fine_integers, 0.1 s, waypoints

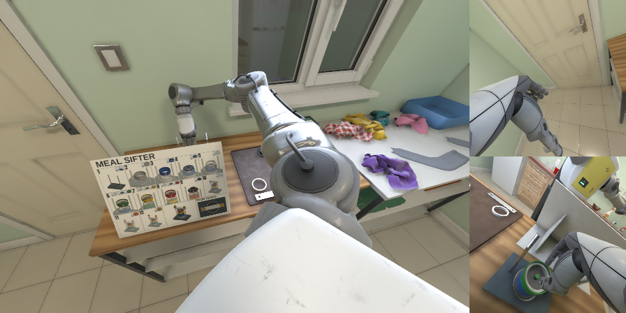R 597 -378 140, 0 0 -100, -80 60 0, 15, tips 15 28 134, 16 72 135, 7 47 80, -11 44 71. L 490 449 372, 0 0 -100, -100 0 0, 104, tips 9 10 133, 25 -112 135, 6 -113 135, -11 -113 131. Base. Head -51 45. Camera 106 -63 626, 44 -55 -71, -78 -62 0
59749,-37839,14016,-13978,28133,8,1501,1487,2801,13390,1644,7161,13501,671,4681,8013,-1080,4357,7111,49013,44873,37179,22197,-22196,-15,10370,877,989,13310,2490,-11247,13485,646,-11256,13531,-1139,-11329,13127,0,0,0,-8982,7865

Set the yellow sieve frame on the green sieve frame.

59383,-38398,21818,-13984,28154,30,5884,976,-193,13395,1585,10386,13574,662,4690,7985,-1080,4392,7029,49047,44873,37158,22202,-22201,-2,10370,877,989,13310,2490,-11247,13485,646,-11256,13531,-1139,-11329,13127,25,41,3,-8954,7862
